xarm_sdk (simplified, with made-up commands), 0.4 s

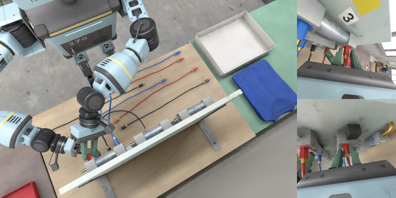R 644 -184 1064, 66 71 -25, 0 -34 -94, 24. L 646 -184 1172, 66 -48 -58, 1 -77 64, 24. Base. Camera 744 -18 1853, -26 17 -95, 47 88 3
right.set_servo_cartesian([644.1, -183.7, 1064.4, -105.1, -13.1, -39.4])
right.set_gripper_position(187)
left.set_servo_cartesian([646.3, -184.3, 1172.5, 132.0, -30.3, 29.9])
left.set_gripper_position(187)
base.move(0.0, 0.0, 0.0)

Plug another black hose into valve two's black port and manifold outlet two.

right.set_servo_cartesian([629.4, -188.1, 1066.5, -105.3, -13.1, -39.3])
left.set_servo_cartesian([632.6, -181.1, 1175.9, 132.0, -30.3, 30.0])
